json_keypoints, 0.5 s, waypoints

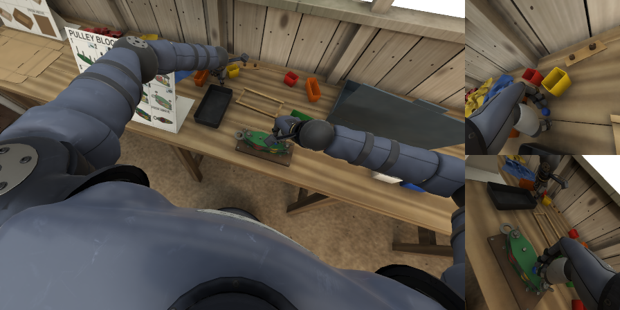R 447 -29 941, 0 0 -100, 87 50 0, 0, tips 15 40 124, 23 50 125, 6 48 124, -10 40 62, -21 39 56. L 721 294 866, 0 0 -100, -87 -50 0, 28, tips 15 -25 124, 24 -68 125, 6 -68 125, -10 -40 66, -21 -39 60. Base. Head 20 66. Camera 105 20 1482, 39 14 -91, 33 -94 0
{"right": {"points": [447.1, -29.8, 1061.1, 438.8, -34.4, 941.0, 456.1, -24.4, 941.1], "thumb": [14.6, 39.8, 124.3], "index": [23.4, 49.5, 124.8], "middle": [5.7, 47.9, 123.7], "ring": [-9.7, 40.4, 62.3], "little": [-21.0, 39.5, 56.4]}, "left": {"points": [721.0, 294.5, 986.5, 700.5, 282.4, 866.5, 741.9, 306.4, 866.5], "thumb": [15.0, -25.5, 124.3], "index": [23.8, -68.4, 124.9], "middle": [6.0, -68.3, 124.9], "ring": [-9.8, -40.3, 65.8], "little": [-21.0, -39.2, 59.7]}, "base": [0.0, 0.0, 0.000], "head": [0.340, 1.150]}

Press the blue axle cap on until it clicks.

{"right": {"points": [446.3, -29.7, 1045.5, 437.4, -34.5, 925.6, 454.7, -24.6, 925.5], "thumb": [15.0, 44.6, 122.8], "index": [22.9, 48.0, 124.2], "middle": [5.6, 48.3, 124.0], "ring": [-9.8, 40.9, 61.1], "little": [-20.7, 39.9, 55.1]}, "left": {"points": [721.1, 294.6, 986.3, 700.8, 282.6, 866.2, 742.3, 306.6, 866.3], "thumb": [15.2, -25.4, 124.2], "ring": [-9.8, -40.4, 65.9], "little": [-21.1, -39.2, 59.4]}}
